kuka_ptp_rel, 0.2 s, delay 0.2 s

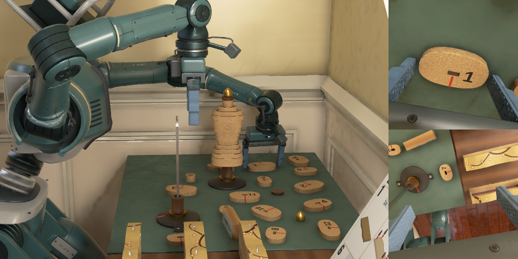R joints -17 126 42 104 -51 98 -144, 369 -308 317, 0 0 -100, 0 -100 0, 110. L joints 92 19 -111 53 -87 86 -47, 597 226 19, -5 25 -97, -99 -17 0, 98. Torso joints 272. Base. Camera 324 -1604 644, 4 96 -27, 100 -4 0

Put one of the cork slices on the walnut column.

L: PTP_REL {A1 0.40, A2 0.14, A3 0.09, A4 0.28, A5 0.11, A6 0.35, A7 0.02}
L: GRIP(85.2)
